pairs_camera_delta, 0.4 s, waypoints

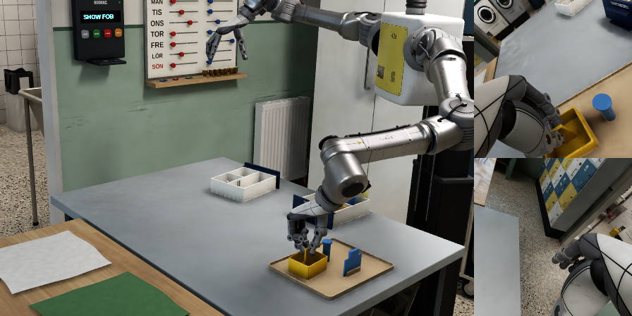R -32 -355 2053, -3 95 30, -99 2 -15, 104, tips 9 -10 133, 25 112 135, 7 113 135, -11 113 131. L 171 218 1395, 2 97 25, 73 16 -66, 0, tips 18 -44 133, 26 -60 132, 9 -60 132, -11 -43 71. Base. Camera 676, 3 -96 -29

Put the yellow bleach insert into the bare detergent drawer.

R: position x=+0 y=+0 z=+0 rotation rx=-0.1 ry=+0.0 rz=+0.0 | L: position x=+0 y=-24 z=-5 thumb thumb_x=+6 thumb_y=-30 thumb_z=-15 index index_x=-4 index_y=+14 index_z=-7 middle middle_x=-4 middle_y=+15 middle_z=-10 ring ring_x=+0 ring_y=+0 ring_z=+0 | base forward=+0 left=+0 turn_left=+0.0
